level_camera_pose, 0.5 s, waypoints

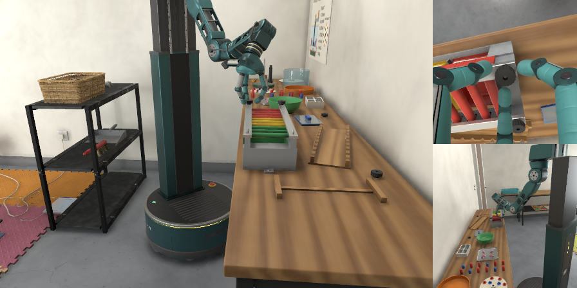R 116 238 1162, 0 100 0, 74 0 68, 37, tips 0 -27 152, 23 13 152, -23 13 152. Base. Camera 355, 0 33 94, 100 1 0
R529560541500600500574500568037t500500500i500500500m500500500 B500500500

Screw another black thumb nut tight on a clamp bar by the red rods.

R529560541500600501502499600038
